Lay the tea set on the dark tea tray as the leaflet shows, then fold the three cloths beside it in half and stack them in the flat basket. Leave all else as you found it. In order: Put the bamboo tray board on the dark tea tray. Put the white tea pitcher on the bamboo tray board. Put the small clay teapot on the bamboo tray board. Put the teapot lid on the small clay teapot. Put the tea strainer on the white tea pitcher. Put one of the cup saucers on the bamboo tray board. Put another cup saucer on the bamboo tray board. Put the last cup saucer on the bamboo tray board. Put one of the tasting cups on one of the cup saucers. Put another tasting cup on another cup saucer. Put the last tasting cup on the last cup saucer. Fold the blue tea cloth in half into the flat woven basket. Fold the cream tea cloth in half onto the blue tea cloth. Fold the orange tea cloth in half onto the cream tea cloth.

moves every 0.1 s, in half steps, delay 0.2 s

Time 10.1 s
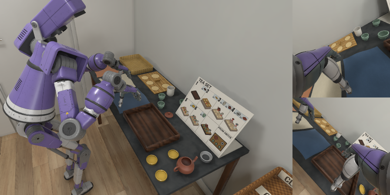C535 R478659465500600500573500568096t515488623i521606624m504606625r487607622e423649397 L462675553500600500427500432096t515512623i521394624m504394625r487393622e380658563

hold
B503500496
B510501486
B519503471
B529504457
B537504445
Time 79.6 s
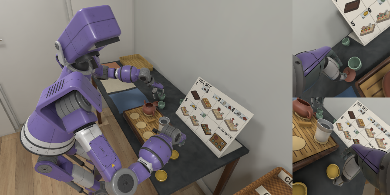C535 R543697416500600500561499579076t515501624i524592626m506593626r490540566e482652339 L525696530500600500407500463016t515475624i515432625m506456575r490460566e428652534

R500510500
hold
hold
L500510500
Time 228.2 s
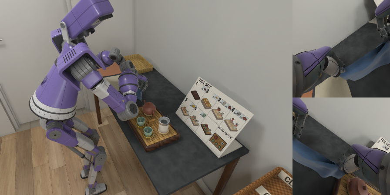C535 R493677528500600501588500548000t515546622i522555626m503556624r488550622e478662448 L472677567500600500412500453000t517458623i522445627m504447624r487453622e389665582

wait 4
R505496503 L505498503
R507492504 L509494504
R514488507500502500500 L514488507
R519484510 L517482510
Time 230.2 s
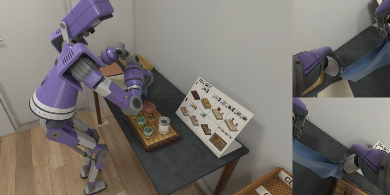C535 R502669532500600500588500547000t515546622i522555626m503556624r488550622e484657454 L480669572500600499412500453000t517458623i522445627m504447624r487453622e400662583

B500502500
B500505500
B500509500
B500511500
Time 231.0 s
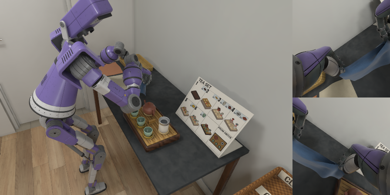C535 R499669536500600501588500547000t515546622i522555626m503556624r488550622e481657458 L478669576500600499412500453000t517458623i522445627m504447624r487453622e398662588

B500524500
B501527500
B501528500
B501530500
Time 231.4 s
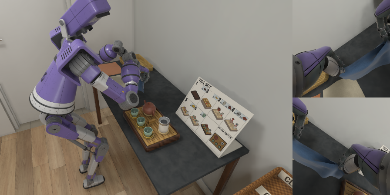C535 R495669546500600501588500547000t515546622i522555626m503556624r488550622e476657469 L474669586500600499412500453000t517458623i522445627m504447624r487453622e392662599

B501532500
B501534500
B501535500
B501537500
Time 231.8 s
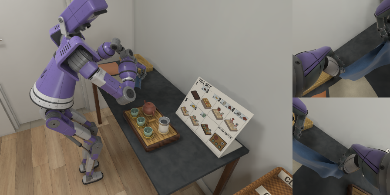C535 R490669556500600501588500547000t515546622i522555626m503556624r488550622e472657478 L469669596500600499412500453000t517458623i522445627m504447624r487453622e388662608

B501537500
B501539501
B501540501
B501540500
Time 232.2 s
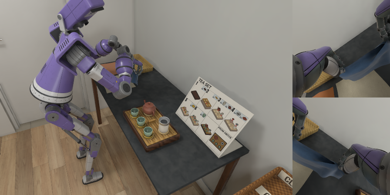C535 R483669570500600501588500547000t515546622i522555626m503556624r488550622e465657492 L462669610500600499412500453000t517458623i522445627m504447624r487453622e381662622

B501540500
B501539500
B501540500
B501540500
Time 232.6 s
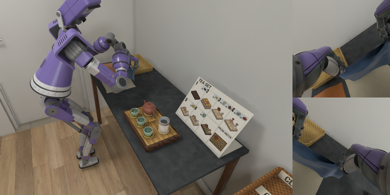C535 R476669586500600500588500547000t515546622i522555626m503556624r488550622e458657508 L454669626500600499412500453000t517458623i522445627m504447624r487453622e374662637

B501539500
B501538500
B501537500
B501536500
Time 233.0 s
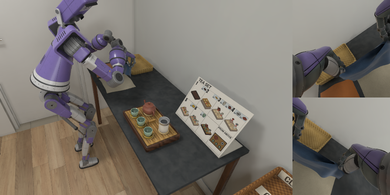C535 R468669602500600500588500547000t515546622i522555626m503556624r488550622e450657524 L447669642500600499412500453000t517458623i522445627m504447624r487453622e366662653

B501534500
B501533500
B501531500
B501530500
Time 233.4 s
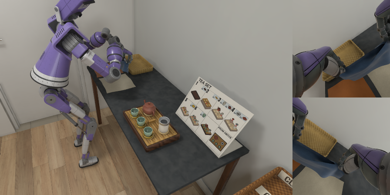C535 R461669616500600500588500547000t515546622i522555626m503556624r488550622e443657538 L440669656500600499412500453000t517458623i522445627m504447624r487453622e359662667

B501528500
B500525500
B500523500
B500520500
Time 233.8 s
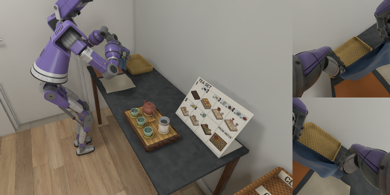C535 R456669628500600500588500547000t515546622i522555626m503556624r488550622e438657550 L434669668500600499412500453000t517458623i522445627m504447624r487453622e354662679

B501518500
B501516500
B501513500
B500509500
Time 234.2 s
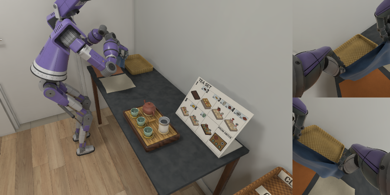C535 R452669636500600500588500547000t515546622i522555626m503556624r488550622e434657558 L430669676500600499412500453000t517458623i522445627m504447624r487453622e350662687

B500507500
hold
B500501500
hold
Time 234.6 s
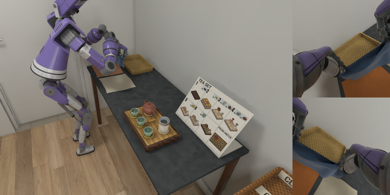C535 R450669640500600500588500547000t515546622i522555626m503556624r488550622e432657562 L428669680500600499412500453000t517458623i522445627m504447624r487453622e348662691

hold
hold
hold
hold
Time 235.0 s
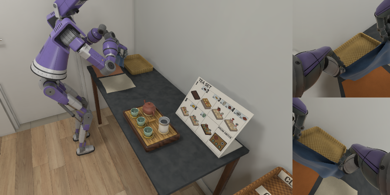C535 R450669640500600501588500547000t515546622i522555626m503556624r488550622e432657562 L428669680500600499412500453000t517458623i522445627m504447624r487453622e348662691

hold
hold
hold
hold
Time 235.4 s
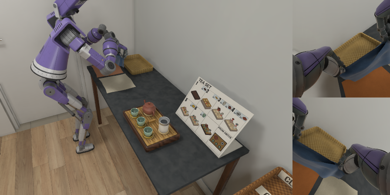C535 R450669640500600501588500547000t515546622i522555626m503556624r488550622e432657562 L428669680500600499412500453000t517458623i522445627m504447624r487453622e348662691

hold
hold
hold
hold
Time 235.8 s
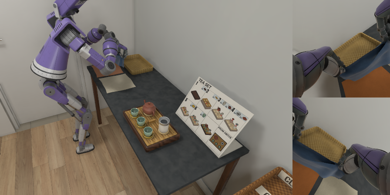C535 R450669640500600500588500547000t515546622i522555626m503556624r488550622e432657562 L428669680500600499412500453000t517458623i522445627m504447624r487453622e348662691

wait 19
R503500505 L503500505
R509500510 L509500510
R516500516 L516500516
R522500521 L520500524
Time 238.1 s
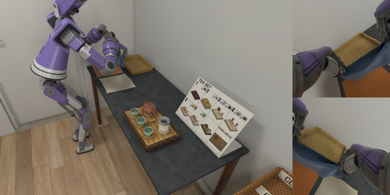C535 R450669640500600501588500547000t515546622i522555626m503556624r488550622e432657562 L429669680500600499412500453000t517458623i522445627m504447624r487453622e348662691

R523500527 L523500527
R524500529 L525500527
R523500527 L525500527
R523500527 L525498527
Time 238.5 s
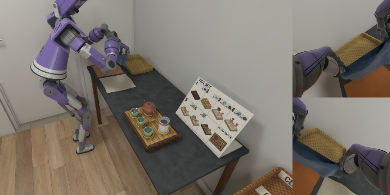C535 R454669645500600500588500547000t515546622i522555626m503556624r488550622e433656566 L433669685500600499412500453000t517458623i522445627m504447624r487453622e350661692

R525500527 L524500529
R525502527 L526502529502500500500
R523506527 L525504527
R525510527 L525508525
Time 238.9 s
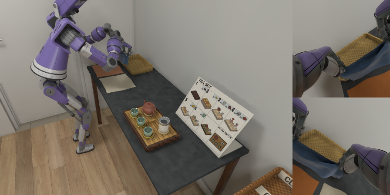C535 R459669651500600500588500547000t515546622i522555626m503556624r488550622e434654571 L438669691500600499412499453000t517458623i522445627m504447624r487453622e353659693

R524516521 L524514523
R521520519 L521522519
R520526516 L518526516
R517530512 L517528512
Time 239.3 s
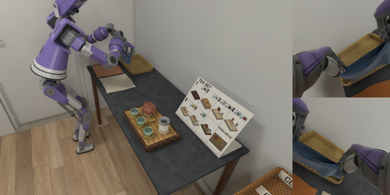C535 R465672657499600500588500547000t515546622i522555626m503556624r488550622e434652576 L445672697500600500412500453000t517458623i522445627m504447624r487453622e356657693

R515532509 L517532510
R515532509 L516534508
R516532508 L516532508
R519532510e501498504 L517532510
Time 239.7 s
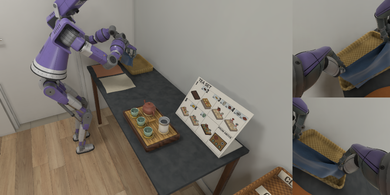C535 R469678659500600500588500547000t515546622i522555626m503556624r488550622e433653577 L448678699500600500412500453000t517458623i522445627m504447624r487453622e357658692

R521528511 L519530512
R523526511 L521526511
R524526513 L526524512
R524524513 L526524514
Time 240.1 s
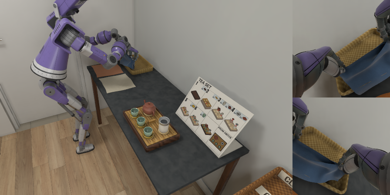C535 R473684661500600500588500547000t515546622i522555626m503556624r488550622e433652578 L452684701500600500412500453000t517458623i522445627m504447624r487453622e359659691

R524522513 L524524515
R526524512 L524524513
R526524512 L526524512
R526522514 L526524514
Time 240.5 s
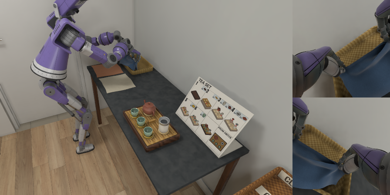C535 R479690664500600500588500547000t515546622i522555626m503556624r488550622e433651582 L458690704500600500412500453000t517458623i522445627m504447624r487453622e364658689

R526522512 L526522512
R524524513 L524522515
R524524513 L524524513
R524522515 L524522513
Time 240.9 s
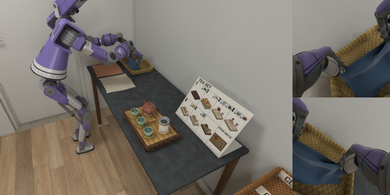C535 R484696667499600500588500547000t515546622i522555626m503556624r488550622e432649587 L464696707500600500412500453000t517458623i522445627m504447624r487453622e369656687

R526524514 L526524514
R526522512 L526524514
R524522513e500470533 L524522513
R522522513e499462539 L523520511
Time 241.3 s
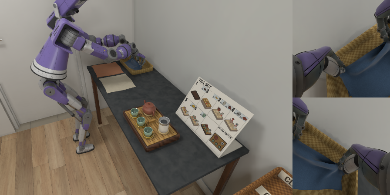C535 R490701670499600500588500547000t515546622i522555626m503556624r488550622e431645594 L469701710500600500412500453000t517458623i522445627m504447624r487453622e375653685

R519518512e493460545 L519518510
R516514508e488464544 L515514509
R512510505 L510510506
R509508502 L507508502
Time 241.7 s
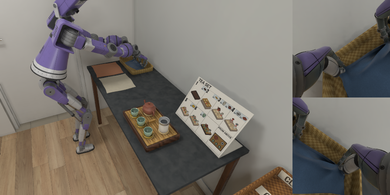C535 R494705673500600500588500547000t515546622i522555626m503556624r488550622e430636603 L474705712500600500412500453000t517458623i522445627m504447624r487453622e380649683

L505502503
hold
hold
hold
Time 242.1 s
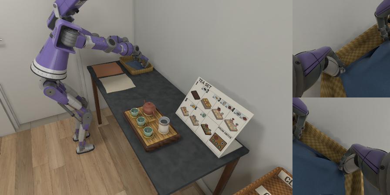C535 R496706673500600501588500547000t515546622i522555626m503556624r488550622e428632608 L475706713500600500412500453000t517458623i522445627m504447624r487453622e382648682

Rt505528484i498478489m501495497r499504501 Lt503468482i496527487m500506496r499496501
Rt502502498i499499498m501510501r499514502 Lt500493496i498502499m500489501r499485502
Rt501470503i499520500m501527502r499532501 Lt498526502i499476500m500475502r499469502
Rt501458503i500531500m501531502r500533499 Lt498538501i499470499m501471501r499465500
R500500500t501456501i500532499m500524500r501524498 Lt499541501i499471498m501477500r501476498
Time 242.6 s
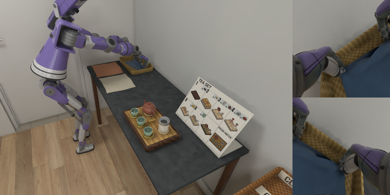C535 R496706673500600501588500547000t514546622i521557626m503558624r487555623e428632608 L475706713500600500412500453000t517458623i522444627m503445624r487449623e382648682

Rt500478499r501512498 Lt500522499i500482497m500484499
Rt500494499i500506499 Lt500507500i500493499m500492500r501493498
Rm500501500
Rr500501500 Lt500499500m500499500
